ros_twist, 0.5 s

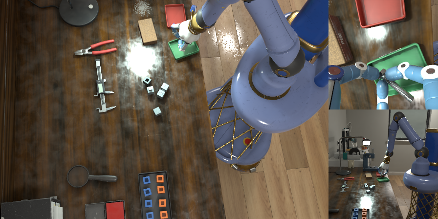R 86 -388 53, 3 -33 -94, -6 94 -33, 12, tips 0 -15 131, 12 6 130, -12 6 131. Camera 739 -35 1363, -27 -15 -95, -62 78 5

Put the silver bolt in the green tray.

twist: {linear: {x: 0.001, y: 0.004, z: -0.056}, angular: {x: 0.00, y: 0.00, z: 0.00}}
gripper: {position: 0.000}
thumb: {thumb_x: 0.000, thumb_y: 0.000, thumb_z: 0.000}
index: {index_x: 0.000, index_y: 0.000, index_z: 0.000}
middle: {middle_x: 0.000, middle_y: 0.000, middle_z: 0.000}
